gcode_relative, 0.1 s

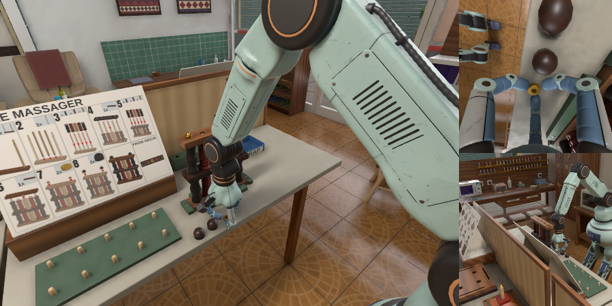R 442 46 819, 0 0 -100, 96 -28 0, 24, tips 0 -20 132, 17 10 132, -18 10 132. Base. Camera 31 322 1360, 69 -50 -53, -59 -80 -2

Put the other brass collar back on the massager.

G91 G1 X0.0 Y0.0 Z0.0 A0.0 B0.0 C0.0 S18.7
M100 (thumb) 0.0 3.1 -0.9
M100 (index) -3.7 -1.9 -1.4
M100 (middle) 3.5 -2.2 -1.4
